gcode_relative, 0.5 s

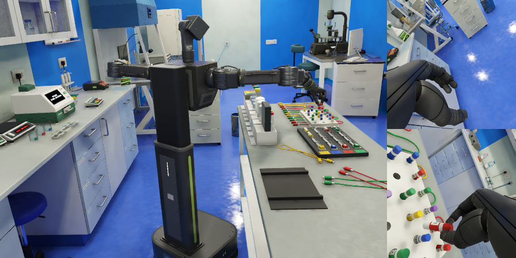R 585 -504 113, -3 -29 -96, 92 -39 9, 3, tips 12 28 104, 13 50 105, 6 38 54, -8 35 49, -18 35 44. L 281 532 134, 0 0 -100, -67 -74 0, 36, tips 13 -15 105, 20 -64 105, 6 -64 105, -8 -34 55, -18 -33 50. Base. Camera -1220 -1184 614, 69 64 -32, 66 -75 -6

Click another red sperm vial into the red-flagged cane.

T1 G91 G1 X-98.4 Y-66.8 Z-2.4 A14.8 B-6.7 C-10.5 S0.0
